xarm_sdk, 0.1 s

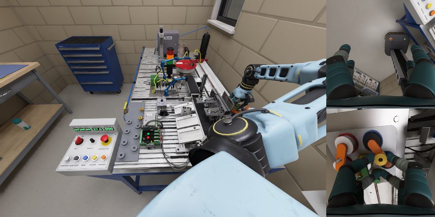R 128 -693 109, 0 0 -100, 76 65 0, 18, tips 19 -17 130, 19 17 131, -19 5 127, -19 -5 127. L 378 300 304, 0 0 -100, 0 -100 0, 112, tips 19 66 131, 19 -66 131, -19 -66 131, -19 66 131. Base. Head -46 46. Camera 107 -58 571, 49 -50 -72, -72 -70 0
right.set_servo_cartesian([128.5, -692.9, 109.0, 179.9, -0.2, 130.8])
right.set_gripper_position(135)
right.move_thumb(18.5, -16.8, 130.1)
right.move_index(18.6, 17.1, 130.7)
right.move_middle(-18.6, 5.2, 127.1)
right.move_ring(-18.6, -5.2, 127.0)
left.set_servo_cartesian([378.2, 300.3, 304.5, -179.9, 0.1, 0.0])
left.set_gripper_position(850)
left.move_thumb(18.6, 66.1, 131.0)
left.move_index(18.6, -66.1, 131.0)
left.move_middle(-18.6, -66.1, 131.0)
left.move_ring(-18.6, 66.1, 131.0)
base.move(0.0, 0.0, 0.0)
head.move(-45.8, 45.8)

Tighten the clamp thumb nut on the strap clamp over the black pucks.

right.set_servo_cartesian([119.1, -697.6, 108.4, 180.2, -0.2, 93.3])
right.set_gripper_position(22)
right.move_thumb(18.4, 2.7, 121.5)
right.move_index(18.6, -13.4, 114.4)
right.move_middle(-18.6, -12.9, 115.8)
right.move_ring(-18.6, 12.9, 115.6)
left.set_servo_cartesian([378.5, 299.9, 304.5, -179.9, 0.1, 0.0])
base.move(0.1, -0.1, 0.0)
